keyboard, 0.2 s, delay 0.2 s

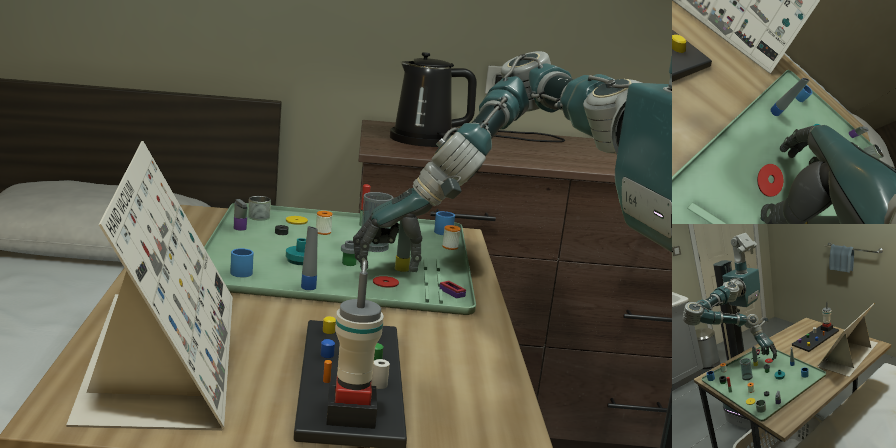R 136 571 1576, 0 100 0, -100 0 3, 72, tips 15 3 125, 24 90 126, 6 91 126, -10 40 66, -22 40 59. Base. Camera 615, 2 31 95, 100 -7 0

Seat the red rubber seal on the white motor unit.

> a1 f8 w2 x20 thumb 0 8 0 index 0 -9 0 middle 0 -9 0
